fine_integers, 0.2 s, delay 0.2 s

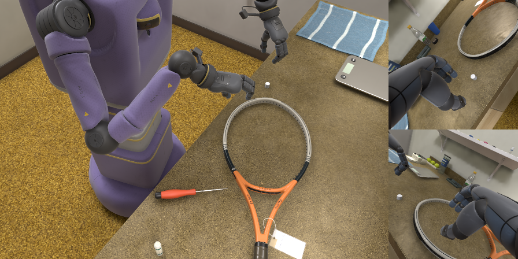R 529 -192 123, 29 27 -92, 95 5 31, 44, tips 16 10 106, 26 70 106, 7 70 106. L 588 51 97, -1 0 -100, -81 59 0, 44, tips 17 -10 106, 26 -70 107, 7 -70 107. Camera 606 -848 777, -19 59 -78, 95 30 0
52883,-19174,12340,20471,22548,6230,4388,1630,1032,10602,2632,6980,10649,718,6980,10649,58848,5105,9735,14218,-27935,-27,4381,1680,-1039,10554,2632,-6979,10662,718,-6979,10662

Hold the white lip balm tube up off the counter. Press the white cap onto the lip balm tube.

49835,-27523,13335,22669,19314,8603,4425,1631,1006,10601,2632,7001,10652,718,7001,10652,59868,351,6878,14230,-27961,10,4437,1695,-1004,10556,2632,-7001,10665,718,-7001,10665
